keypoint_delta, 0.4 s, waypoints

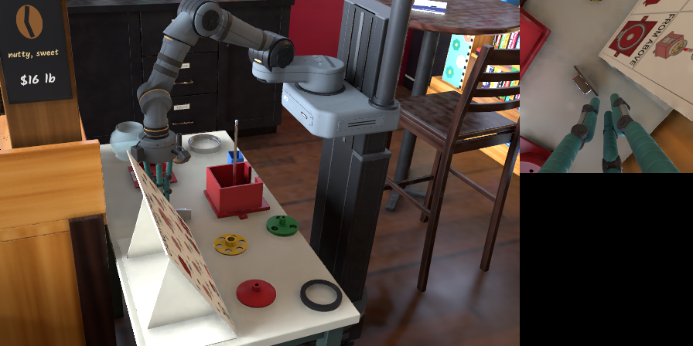R -223 858 1287, 3 100 -8, 21 -9 -97, 22. Camera 920, 3 50 86, 100 -6 0

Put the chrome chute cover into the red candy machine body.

R515500533499499510494503509
